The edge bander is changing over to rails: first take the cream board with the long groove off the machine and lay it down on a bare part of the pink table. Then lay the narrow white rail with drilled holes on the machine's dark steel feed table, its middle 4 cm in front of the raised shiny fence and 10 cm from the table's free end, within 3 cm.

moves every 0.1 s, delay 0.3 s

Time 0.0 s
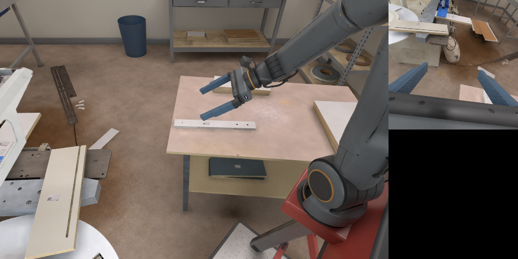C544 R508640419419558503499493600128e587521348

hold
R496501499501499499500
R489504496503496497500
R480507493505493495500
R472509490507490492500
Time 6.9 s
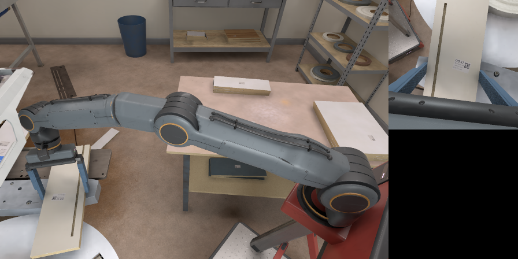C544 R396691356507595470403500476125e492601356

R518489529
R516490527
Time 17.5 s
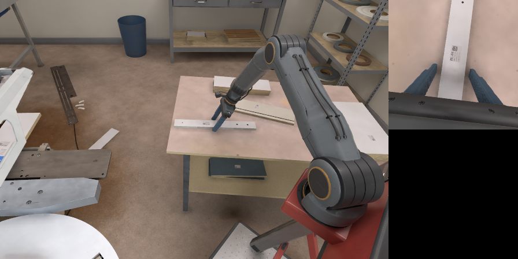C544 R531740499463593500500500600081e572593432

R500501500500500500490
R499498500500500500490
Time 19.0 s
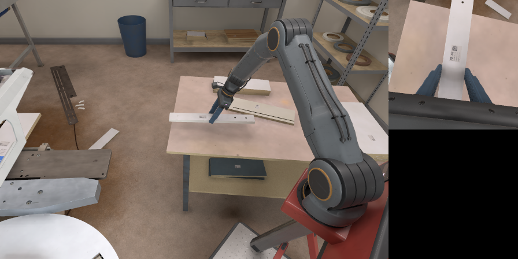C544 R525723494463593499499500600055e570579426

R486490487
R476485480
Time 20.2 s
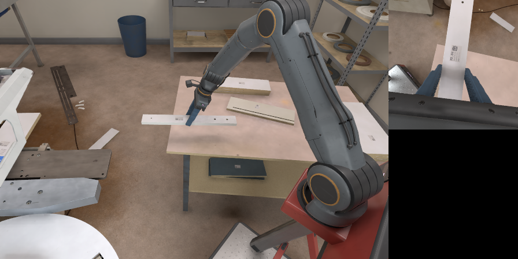C544 R493704468463593499497500600055e554560408

R461481468
R461482468
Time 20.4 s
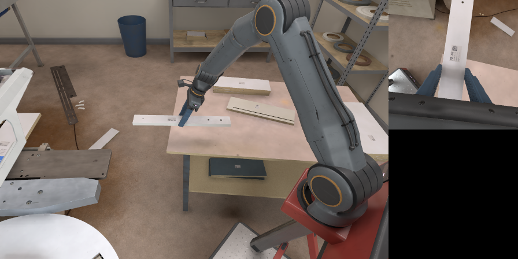C544 R485699460462593499497500600055e551556402

R461483466
R459485466500499501500
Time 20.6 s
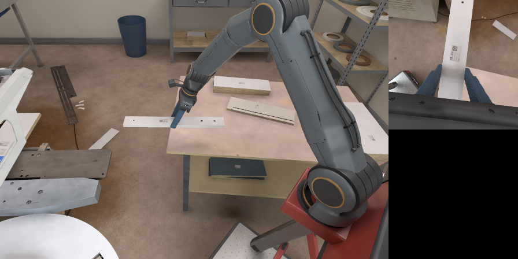C544 R476695453463593498495500600055e548554397

R459486467
R460487466
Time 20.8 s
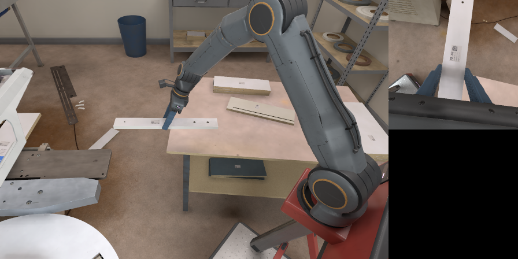C544 R470692448463593498495500600055e544552392

R460488465500499500500
R459490465
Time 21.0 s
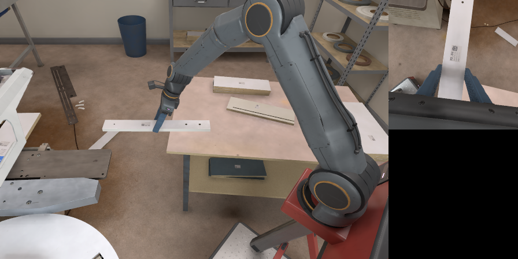C544 R459689439462593498495500600055e541550387

R459491466
R460493466499499501500
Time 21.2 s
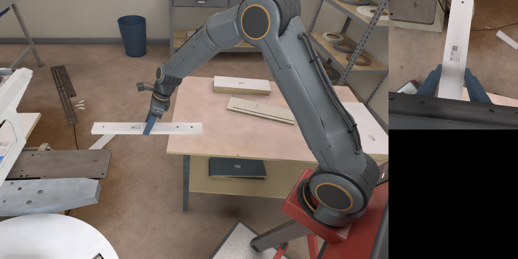C544 R450686431463593498495500600055e538550383

R459494466
R458495466
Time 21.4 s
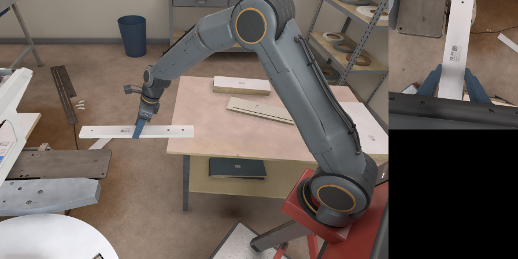C544 R441684424463593498494500600055e534550379

R459495465
R459498465
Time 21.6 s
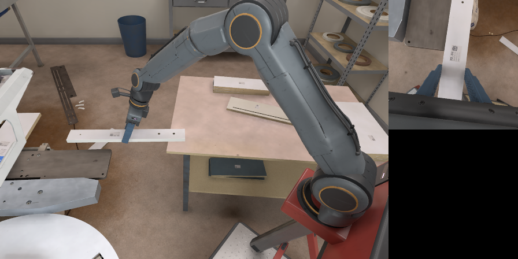C544 R434683418463593497494500600055e530551375

R459499466500499501500
R459501466
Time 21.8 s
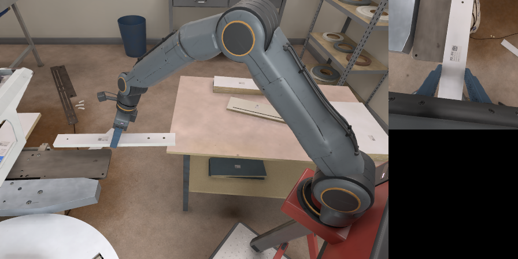C544 R423682409463593497493501600055e526553372

R460503467
R466514471
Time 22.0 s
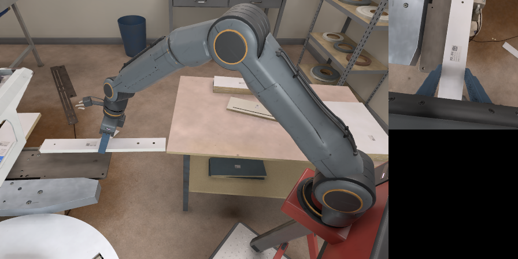C544 R416682403463593497493500600055e521555368

R474523477
R485525487
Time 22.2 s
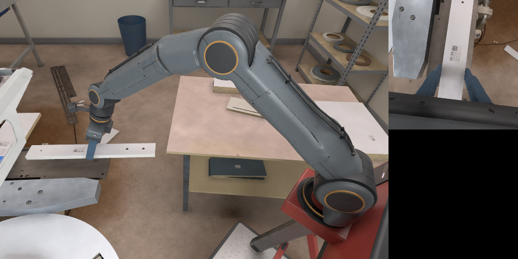C544 R405683394463593497493500600055e516559365

R494521494
R499515499
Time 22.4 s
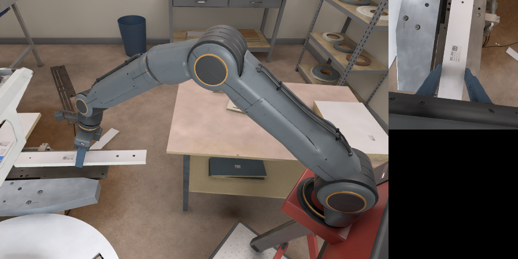C544 R398687388463593497493500600055e511564362

R500509500
R501505500
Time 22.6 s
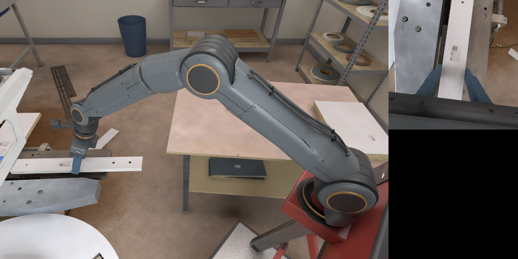C544 R395692386462593497493500600055e507569361

R501504500
hold
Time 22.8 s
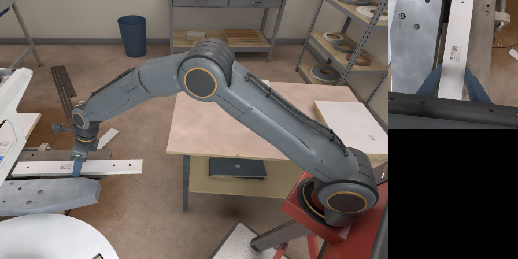C544 R395695385462593497493500600055e506571361

hold
R501505500500500499511
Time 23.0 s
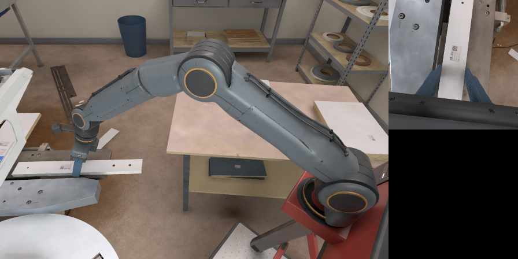C544 R395695385462592497493500600055e506571361

hold
hold
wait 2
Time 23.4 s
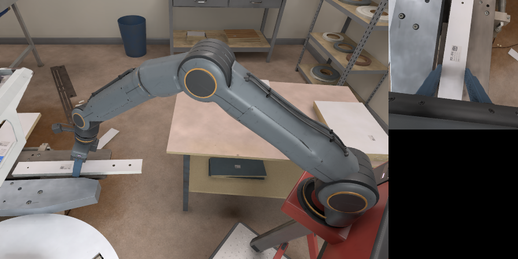C544 R395695386462593497493500600055e506571361

hold
R501500500
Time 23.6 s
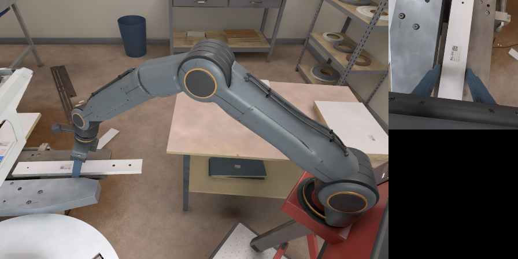C544 R395695385462593497493500600066e506571361

R501493500
R501481501
R502471501
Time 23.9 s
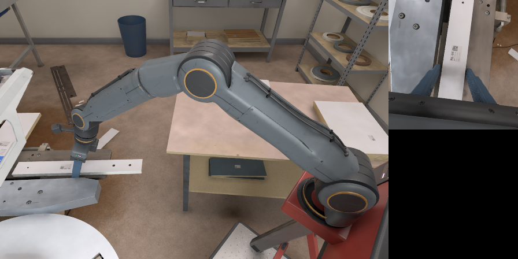C544 R395695385462593497493500600066e506571361

R508466504
R518467507
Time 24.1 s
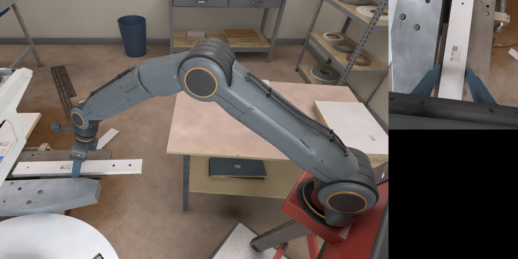C544 R395693385463593497493500600066e506570361

R527467511
R532469513
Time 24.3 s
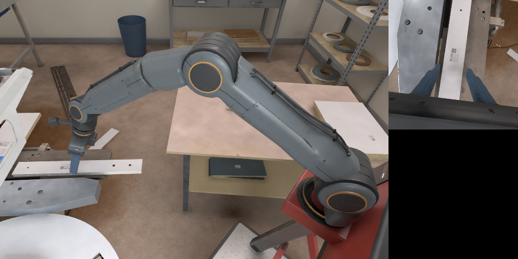C544 R395686386463593497493500600066e508567361

R532472514
R529475513
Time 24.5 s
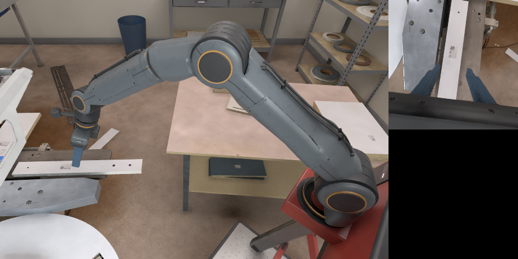C544 R400679388462593497493500600066e513561361

R523481509
R517486507
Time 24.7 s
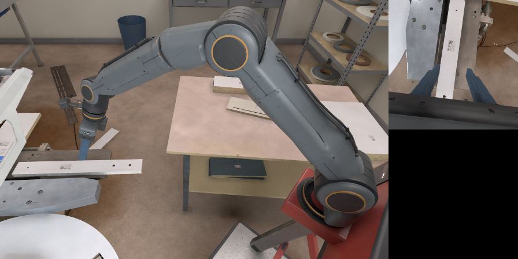C544 R405673390462593497493500600066e519555361

R510492504
hold
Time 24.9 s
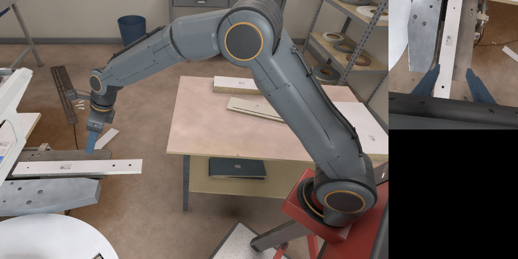C544 R413667393462593497493500600066e524549361

R500500501
hold
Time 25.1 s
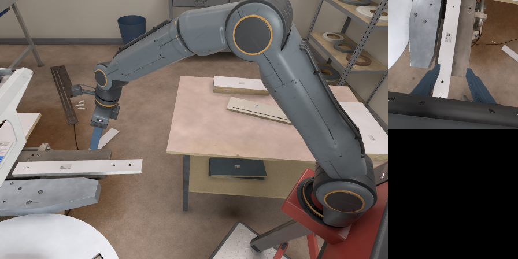C544 R416664394462593497493500600066e528546361

hold
hold
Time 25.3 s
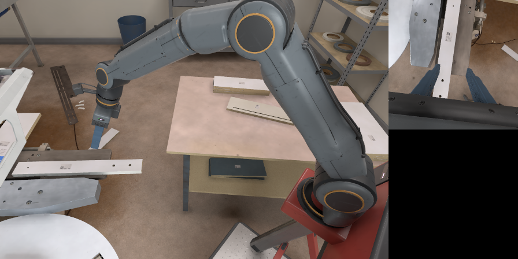C544 R417664395463593497493500600066e529546361

hold
hold
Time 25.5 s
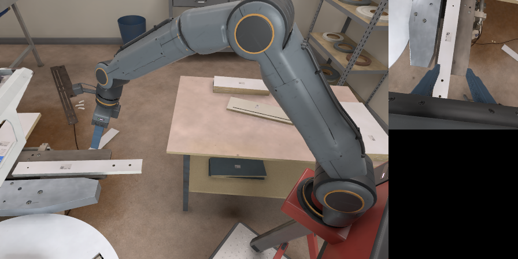C544 R417664395463593497493500600066e528546361

hold
hold
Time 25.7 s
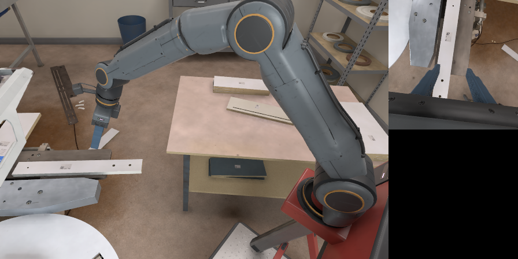C544 R417664395463593497493500600066e528546361

hold
hold
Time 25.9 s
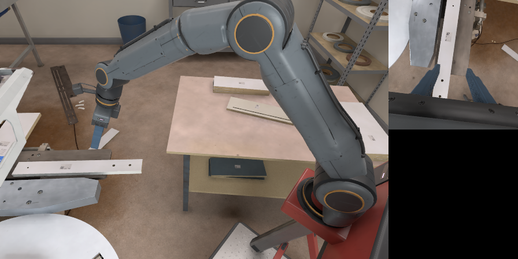C544 R417664395463593497493500600066e528546361

hold
hold
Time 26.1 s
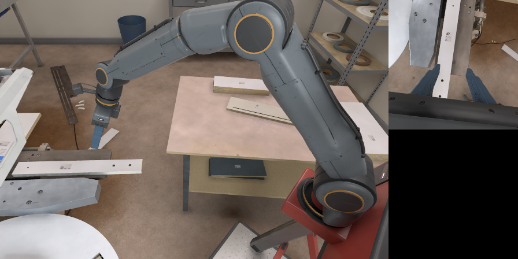C544 R417664395463593497493500600066e528546361

done
